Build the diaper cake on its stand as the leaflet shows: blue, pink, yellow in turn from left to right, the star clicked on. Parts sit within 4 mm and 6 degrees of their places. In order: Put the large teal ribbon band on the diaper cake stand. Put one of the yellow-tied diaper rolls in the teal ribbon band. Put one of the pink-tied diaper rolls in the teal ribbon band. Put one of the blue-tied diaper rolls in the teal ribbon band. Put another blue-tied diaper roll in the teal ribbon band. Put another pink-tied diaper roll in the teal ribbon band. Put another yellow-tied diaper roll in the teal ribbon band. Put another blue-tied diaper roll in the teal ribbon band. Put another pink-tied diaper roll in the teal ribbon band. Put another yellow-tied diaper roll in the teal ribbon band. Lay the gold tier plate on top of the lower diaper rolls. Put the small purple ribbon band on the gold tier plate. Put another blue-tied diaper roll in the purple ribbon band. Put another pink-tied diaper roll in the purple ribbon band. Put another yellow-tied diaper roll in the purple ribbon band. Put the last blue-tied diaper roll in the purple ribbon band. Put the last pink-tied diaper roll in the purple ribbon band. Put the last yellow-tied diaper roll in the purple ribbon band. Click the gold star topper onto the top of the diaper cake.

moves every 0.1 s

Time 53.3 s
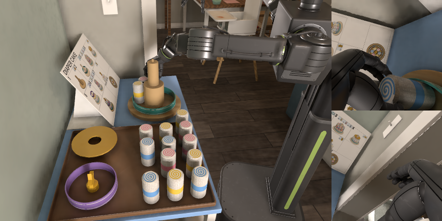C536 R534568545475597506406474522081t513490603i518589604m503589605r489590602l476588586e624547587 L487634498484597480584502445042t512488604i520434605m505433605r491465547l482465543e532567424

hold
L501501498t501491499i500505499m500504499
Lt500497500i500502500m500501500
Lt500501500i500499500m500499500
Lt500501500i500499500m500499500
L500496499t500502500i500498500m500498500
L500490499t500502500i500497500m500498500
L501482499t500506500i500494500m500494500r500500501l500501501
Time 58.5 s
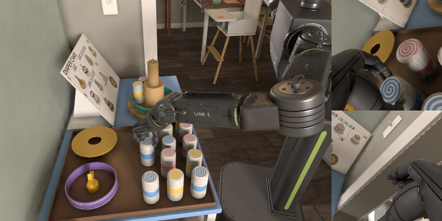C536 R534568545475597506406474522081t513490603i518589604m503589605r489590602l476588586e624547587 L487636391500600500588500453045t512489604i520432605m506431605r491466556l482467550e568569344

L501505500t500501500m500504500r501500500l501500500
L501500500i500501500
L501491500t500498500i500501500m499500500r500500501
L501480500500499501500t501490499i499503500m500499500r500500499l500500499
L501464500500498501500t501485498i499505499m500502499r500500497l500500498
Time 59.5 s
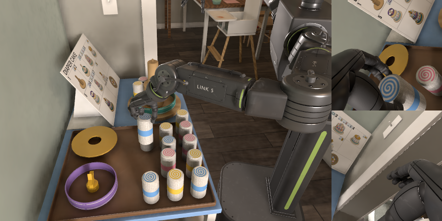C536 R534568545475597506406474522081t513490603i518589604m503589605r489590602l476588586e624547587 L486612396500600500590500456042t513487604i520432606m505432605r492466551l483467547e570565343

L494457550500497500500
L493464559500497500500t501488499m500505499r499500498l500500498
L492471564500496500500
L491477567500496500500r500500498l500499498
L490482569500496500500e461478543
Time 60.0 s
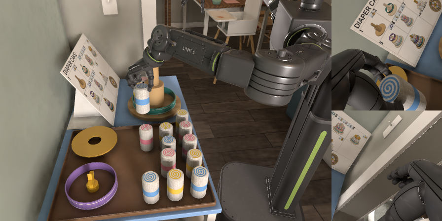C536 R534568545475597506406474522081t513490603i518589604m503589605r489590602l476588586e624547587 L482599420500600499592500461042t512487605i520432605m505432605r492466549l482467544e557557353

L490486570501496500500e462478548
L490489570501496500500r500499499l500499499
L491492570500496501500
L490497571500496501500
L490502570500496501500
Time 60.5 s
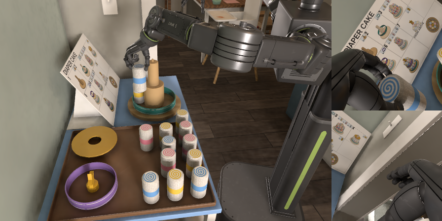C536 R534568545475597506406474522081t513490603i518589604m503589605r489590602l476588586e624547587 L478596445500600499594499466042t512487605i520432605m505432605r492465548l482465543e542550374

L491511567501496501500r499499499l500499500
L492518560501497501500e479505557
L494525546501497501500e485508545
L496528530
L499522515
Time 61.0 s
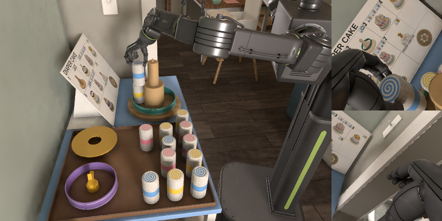C536 R534569546475597506406474522081t513490603i518589604m503589605r489590602l476588586e624547587 L474604469500600500595499470042t512487605i520432605m505432605r491465547l482465543e534552395

L500513505
hold
hold
hold
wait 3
L501499497
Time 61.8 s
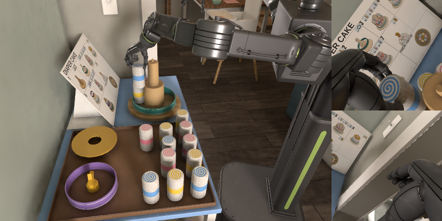C536 R534568545475597506406474522081t513490603i518589604m503589605r489590602l476588586e624547587 L474606470500600500595500470042t512487605i520432605m505432605r491465547l482465543e533553396

hold
hold
hold
hold
L502512498502500500500
L503526497503500499500
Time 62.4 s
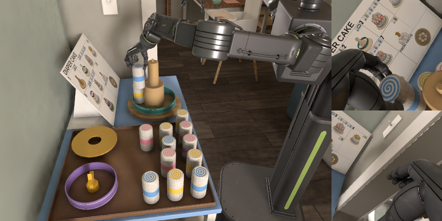C536 R534568545475597506406474522081t513490603i518589604m503589605r489590602l476588586e624547587 L474608469500600501596500470042t512487605i520432605m505432605r491465547l482465543e533554396

L503541497503500499500
L502548497t500487498r500499500e496523502
L501547498e497522503
L501541499e497518506
L501535500
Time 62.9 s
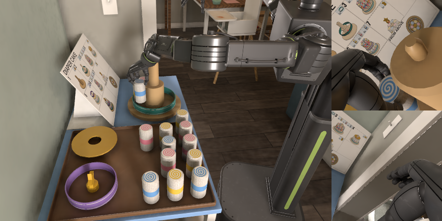C536 R534569545475597506406474522081t513490603i518589604m503589605r489590602l476588586e624547587 L474624469501600503596500470042t512487604i520432605m505432605r491464547l482465543e532562396

L500529500
L500523500
L500517501
L500510500
hold
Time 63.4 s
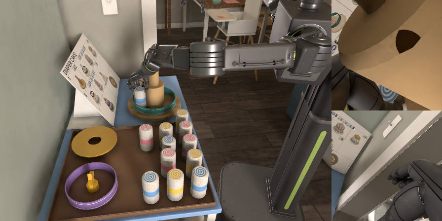C536 R534568545475597506406474522081t513490603i518589604m503589605r489590602l476588586e624547587 L474634469501600503595500470042t512487604i520432605m505432605r491464547l482465543e531567397

hold
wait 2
L500501500t501491499i499505500m500504500
Lt500497500i500502500m500501500
L501502499t500501500i500499500m500499500
L501501499t500501500i500499500m500499500
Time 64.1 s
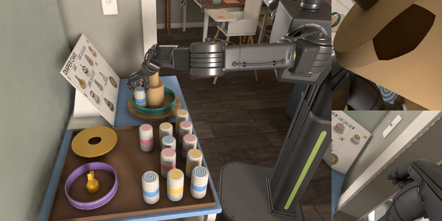C536 R534569545475597506406474522081t513490603i518589604m503589605r489590602l476588586e624547587 L474635469501600503596500470045t511489605i520432605m505431605r491464547l482465543e531567398

L501496499t500501500i500498500m500498500
L501489499t500502500i500497500m500497500
L501482499t500506500i500494500m500494500r500501501l500501501
L501477499t501508500i500494500m500494500r500500503l500500502
L502470496r500501503l500501503
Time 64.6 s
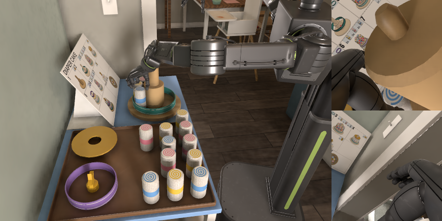C536 R534568545475597506406474522081t513490603i518589604m503589605r489590602l476588586e624547587 L474629469501600503595500470058t512495605i520425605m505425605r491464549l481465544e532565397

L504463491500499500500r500502504l501502505
L507456481r500501505e507475480
L511451471500499500500r500501504l500500502
L514451459500499500500r500500502l500500501
L517454451500499500500r500500502l500500501
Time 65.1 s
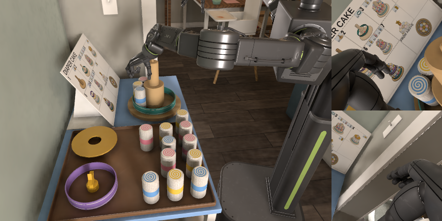C536 R534569545475597506406474522081t513490603i518589604m503589605r489590602l476588586e624548587 L477613462500600503596501472061t512497605i520424605m505424605r491466554l482466548e535556387

L519461445499499500500
L520468441499498499500e528488449
L521475438l500500501e532493448
L522481435499498499500
L523488434
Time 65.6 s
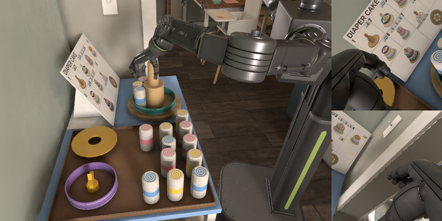C536 R534568545475597506406474522081t513490603i518589604m503589605r489590602l476588586e624548587 L485600436500600503597501474061t512497605i520424605m505424605r491466556l482467550e547552366

L523494433
L523501433499498499500
L523507433
L523514434499498499500
L523520435499498500500
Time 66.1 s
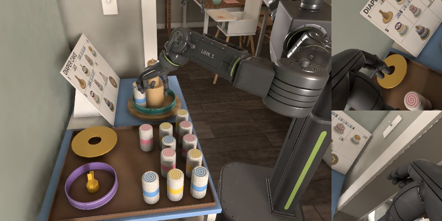C536 R534568545475597506406474522081t513490603i518589604m503589605r489590602l476588586e624548587 L494602409500600502597501476061t512497605i520424605m505424605r491466556l482467550e565559347

L522527438
L521532441499498500500
L519539445
L518544450499498499500
L515548457
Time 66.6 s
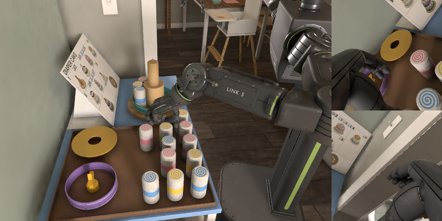C536 R534568545475597506406474522081t513490603i518589604m503589605r489590602l476588586e624547587 L501614388499600501598501478061t512497605i520424605m505424605r491466556l482467550e584569337

L513550465
L509545477499499500500
L506538487
L503524495
L502512498
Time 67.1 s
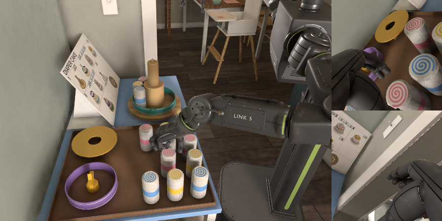C536 R534568545475597506406474522081t513490603i518589604m503589605r489590602l476588586e624547587 L504632379500600501598500479061t512497605i520424605m505424605r491466556l482467550e590572335

hold
hold
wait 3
L501499501
L501499502
hold
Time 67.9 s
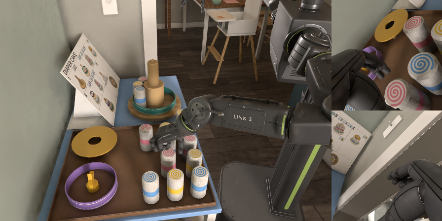C536 R534568545475597506406474522081t513490603i518589604m503589605r489590602l476588586e624547587 L504633379500600500598500479061t512497605i520424605m505424605r491466556l482467550e590572335

hold
hold
L500508500t500498500i500502500m500503500
L500515500t500492500i500508500m500508500
L500516499t500489500i500512500m500512500
L500510500t500499500i500501500m500501500
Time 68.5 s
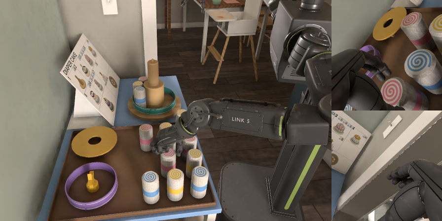C536 R534568545475597506406474522081t513490603i518589604m503589605r489590602l476588586e624547587 L504636379500600500598500479047t512491605i520431606m505431605r491466556l482467550e589572336

Lt501494500i500502500m500503500r500500499l501500499
L501499500t501489499i499503500m500504499r500500497l501500498
L501491500t501487498i499507499m500507498
L501480500499499500500t500488498i499507499m500508498l501500498
L501464500499496500500m500508498r500500498l500500498
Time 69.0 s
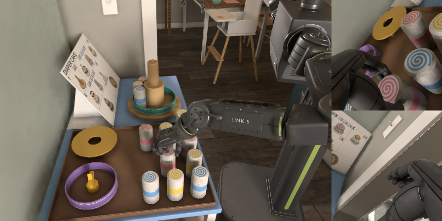C536 R534568545475597506406474522081t513490603i518589604m503589605r489590602l476588586e624547587 L504635379500600500598500479042t513488604i520434605m505433605r492466553l482467548e589572336

L501452500500494500500r500500498e507501500
L497444500500493500500m500507499r500500498l500500498e502500500
L493441502500494500500r500500498
L489446511500494500500
L487454524500494500500r500500498l500499498
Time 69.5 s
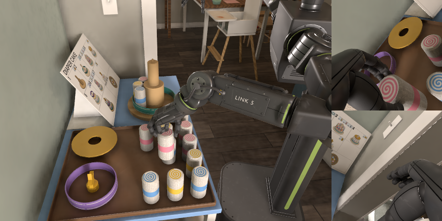C536 R534568545475597506406474522081t513490603i518589604m503589605r489590602l476588586e624548586 L502614379500600500599500488042t513488604i520434605m506433605r492466550l482467545e589571336

L486463540500493500500
L487469554500492500500
L488474563500492500500r500499498l500499499e449471524
L490478568500491500500
L491482569500491500500
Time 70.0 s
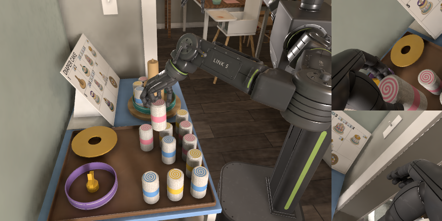C536 R534568545475597506406474522081t513490603i518589604m503589605r489590602l476588586e624547586 L496603397500600500600500497042t513488604i520434605m506433605r492466548l482465543e571562343

L492484570500490501500e447465544
L492487571500490501500e450459552
L491489571500490501500i500505500r500499500e455451560
L490491570500490500500e461448569
L489493569500490500500e467452575
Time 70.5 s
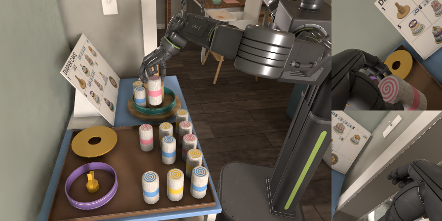C536 R534568545475597506406474522081t513490603i518589604m503589605r489590602l476588586e624547587 L492597426500600500599500511042t513488604i520434605m506433605r492465547l482465543e551545364

L488497569500490501500e472459580
L487501569501490501500e475473580
L487509565501491501500e477489576
L488517558501492501500
L491524544501494501500
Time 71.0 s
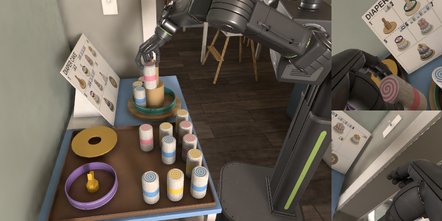C536 R534569546475597506406474522081t513490603i518589604m503589605r489590602l476588586e624547587 L486599456500600500597500526042t513488604i520434606m506433605r492465547l482465543e540534395

L495528529501495501500
L498522514
hold
hold
hold
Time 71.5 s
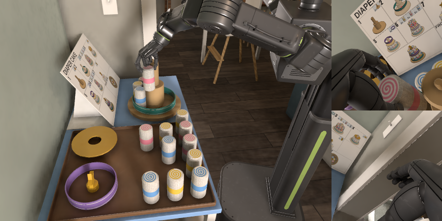C536 R534568545475597506406474522081t513490603i518589604m503589605r489590602l476588586e624547587 L484606463500600500595500531042t513488604i520434606m506433605r492465547l482465543e537539404

hold
L501500499
hold
L501500498
L501500497
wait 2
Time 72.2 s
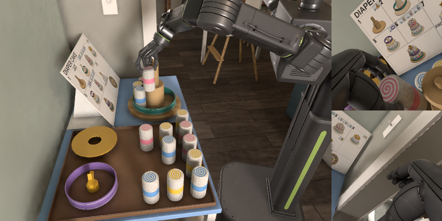C536 R534568545475597506406474522081t513490603i518589604m503589605r489590602l476588586e624547587 L484607463500600500595500530042t513488604i520434606m506433605r492465547l482465543e537539403

hold
hold
L502512499500500501500
L502526499500500502500
L503541499500499502500e493518508
L502548499e492521510
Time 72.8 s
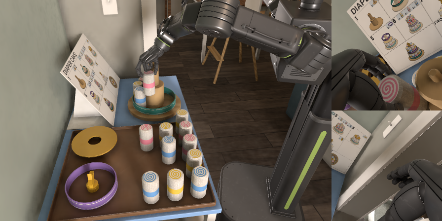C536 R534568545475597506406474522081t513490603i518589604m503589605r489590602l476588586e624547587 L485613463498600500595502531042t513488604i520434606m506433605r492465547l482465543e536542404

L502547498500500501500
L501542499
L500535498
L499529499
L499522499
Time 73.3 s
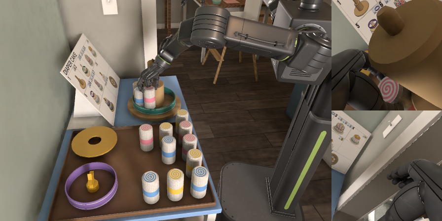C536 R534568545475597506406474522081t513490603i518589604m503589605r489590602l476588586e624547587 L484629463498600500595502531042t513488604i520434606m506433605r492465547l482465543e533550407

L499517499
L500510499
hold
hold
hold
L500501499t501494500i500503500m500504500
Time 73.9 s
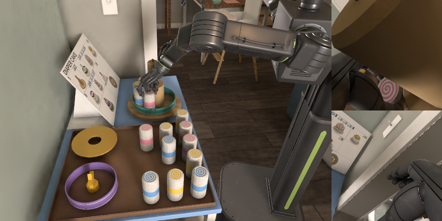C536 R534568545475597506406474522081t513490603i518589604m503589605r489590602l476588586e624547587 L484634463497600500595502531042t512488604i520434606m506433605r492465547l482465543e532553408

Lt500501500i500501500m500501500
L500502499i500499500m500499500
L501501499t500501500i500498500m500498500
L501496499t500501500i500497500m500497500
L501490499t500502500i500496500m500497500
L501482499t500507500i500491500m500492500r500500501l500501502e502490499
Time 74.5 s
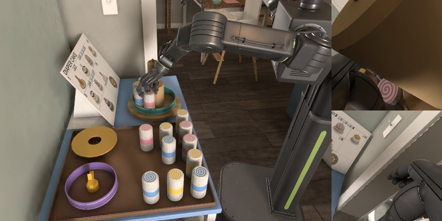C536 R534569545475597506406474522081t513490603i518589604m503589605r489590602l476588586e624547587 L484634463498600500595502531047t512490604i520432606m506430605r492465547l482465543e532553408

L501477498i500493500m500494500r500501505l500502503e504484497
L502470495500503500500l500502505
L503465490499506500500r500501503l500500503
L506462476498512499500r500500502l500500502
L510463462497516499500r500500502l501500501
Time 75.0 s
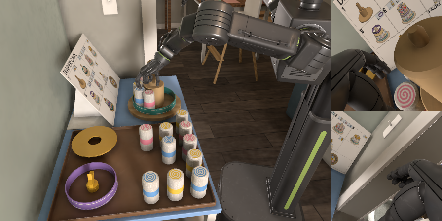C536 R534569546475597506406474522081t513490603i518589604m503589605r489590602l476588586e624547587 L484622460497600499597503525060t512497604i520424606m506424605r492466552l481467548e534545402

L513469449497520499500l501501502e519489433
L515476442497522499500r500500502l500500501e524502422
L516482439496524499500l500500501e528513421
L516487439496524500500e533521423
L515491440495524500500e538525428
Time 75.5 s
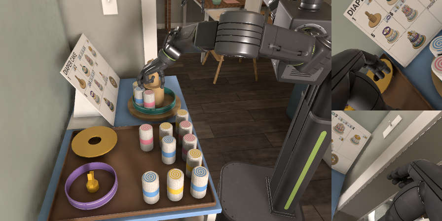C536 R534568545475597506406474522081t513490603i518589604m503589605r489590602l476588586e624547587 L489613441498600496600502498061t512497604i520424606m506424605r492466555l482467550e544545373

L515493441495524500500e542526435
L515495441495524500500e546530440
L515497442496524501500
L515499442496524501500
L515500442496524502500
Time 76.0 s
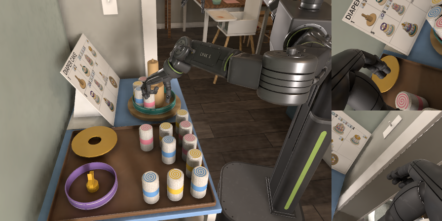C536 R534568545475597506406474522081t513490603i518589604m503589605r489590602l476588586e624547587 L496610415494599491592502462061t512497604i520424606m506424605r492466555l482467550e563557348

L515502442495524502500
L516503442495524502500
L516505441496524502500
L516507440496524503500
L516510438496524503500
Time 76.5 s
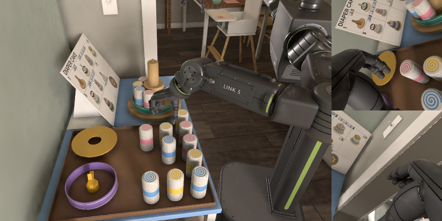C536 R534568545475597506406474522081t513490603i518589604m503589605r489590602l476588586e624547587 L501612393488599488577502436061t512497604i520424606m506424605r492466555l482467550e584569337

L517514436496524503500e539527492
L517519436496524503500e534525495
L517524438497523503500
L515532445497521503500
L512537454497518503500
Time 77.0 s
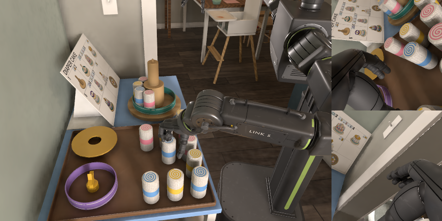C536 R534568545475597506406474522081t513490603i518589604m503589605r489590602l476588586e624547587 L508620365479597490549501413061t512497604i520424606m506424605r492466555l482467550e598579335

L509538469498513503500
L505534483498509502500
L503523493
L502512498
hold
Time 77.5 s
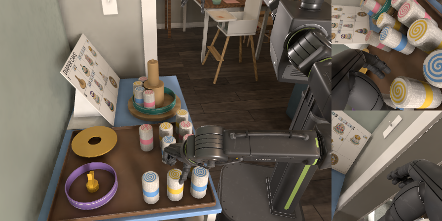C536 R534568545475597506406474522081t513490603i518589604m503589605r489590602l476588586e624547587 L509632357475597491537501407061t512497604i520424606m506424605r492466555l482467550e599580335

hold
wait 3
L501499501
L501498502
hold
hold
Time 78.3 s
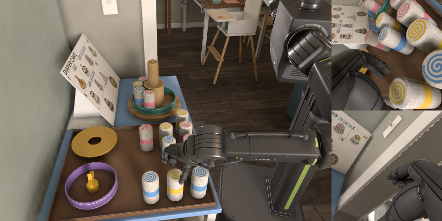C536 R534568545475597506406474522081t513490603i518589604m503589605r489590602l476588586e624547587 L510633358476597491538500407061t512497604i520424606m506424605r492466555l482467550e599580335

hold
L500508501500501500500t500497500i500501500m500503500e496491499
L500516501t500491500i500507500m500508500e493488499
L500516501t500488500i500511500m500512500
L500511500t500495500i500510500m500505500
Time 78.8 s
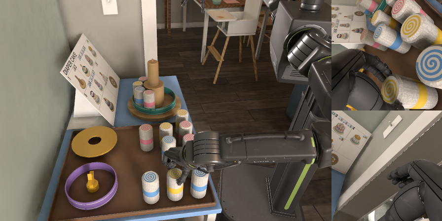C536 R534568545475597506406474522081t513490603i518589604m503589605r489590602l476588586e624548586 L509637358476597491537500407044t512489605i520432606m506433606r492466555l482467550e598577334

Lt500496500i500504500m500505500
L501500500t501498500i499500500m500502500
L501491501500501500500t501492499i499501499m500503499r500500499l500500499
L501480501500503500500t501488498i499504499m500505498r500500498l501500498
L501464500500507500500t501488498i500506499
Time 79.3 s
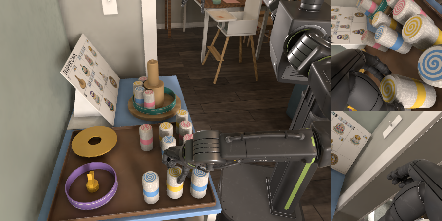C536 R534568545475597506406474522081t513490603i518589604m503589605r489590602l476588586e624548586 L509634358476597491535500406042t513488604i520433605m506434605r492466554l482467548e598577334

L501452501500510500500t500488499i500507500m500508499r500500498l501500498
L501447508500512500500r500500498l500500498
L499449519500512499500r500500498
L497454535500512499500t501487498i499506499r500500498l500500498
L495460549500513500500
